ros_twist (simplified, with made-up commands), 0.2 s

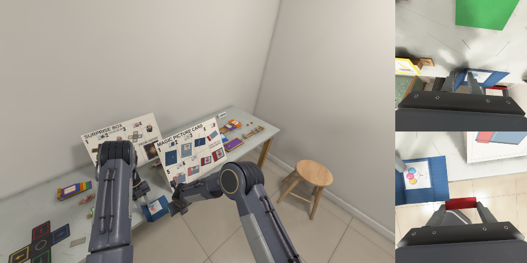R 444 188 5, 17 18 -97, 72 -70 0, 74. L 417 359 17, -35 -39 -85, 74 -67 0, 30. Base. Camera 59 19 818, 78 15 -61, 19 -98 0

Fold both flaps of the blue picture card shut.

right_twist: {linear: {x: -0.008, y: 0.009, z: 0.054}, angular: {x: 0.00, y: 0.00, z: 0.00}}
right_gripper: {position: 0.070}
left_twist: {linear: {x: 0.000, y: 0.000, z: 0.000}, angular: {x: 0.00, y: 0.00, z: 0.00}}
left_gripper: {position: 0.030}
cmd_vel: {linear: {x: 0.000, y: 0.000}, angular: {z: 0.00}}
